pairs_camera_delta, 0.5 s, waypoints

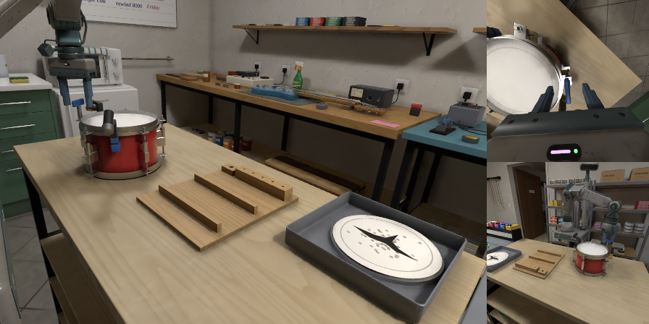R -482 -175 876, -5 93 37, -100 -8 5, 56. Base. Camera 381, 6 -93 -37

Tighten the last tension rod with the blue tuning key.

position x=-20 y=-1 z=-16 rotation rx=+0.0 ry=-0.5 rz=-0.2 | base forward=+0 left=+0 turn_left=+0.0
